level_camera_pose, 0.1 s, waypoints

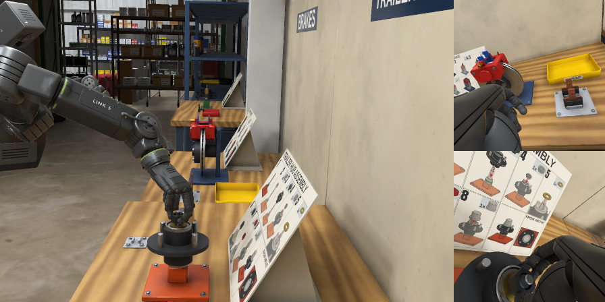R -98 366 1030, 0 100 -1, 79 0 -61, 21, tips 11 22 104, 20 57 105, 5 54 105, -8 36 47, -18 35 43. L -426 326 1997, 16 94 -30, -89 1 -46, 37, tips 12 -5 95, 13 -73 96, 5 -36 62, -9 -34 55, -18 -33 49. Base. Camera 1368, 1 21 98, 100 -2 0
R476592508500600499579500439021t500500500i500500500m500500500r500500500l500500500 L394581749516594470411501454037t500500500i500500500m500500500r500500500l500500500 B500500500

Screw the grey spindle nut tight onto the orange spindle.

R476591508500600499579499438006t501504499i499497499m500498499l500499500 L394582749516594470411501454037t500499500m500500499
